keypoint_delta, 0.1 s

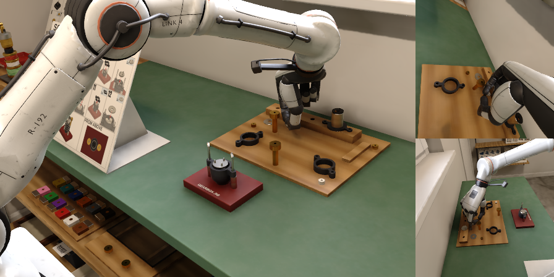R 155 528 989, 0 100 1, -4 -1 100, 0, tips 24 52 155, 26 79 157, 9 62 97, -14 59 87, -31 57 78. Base. Camera 566, -4 49 87, 100 8 0

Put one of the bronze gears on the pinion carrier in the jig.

R500494499499501500499501500t501504498i501496498m500500501r500500500l501500501 B500500500
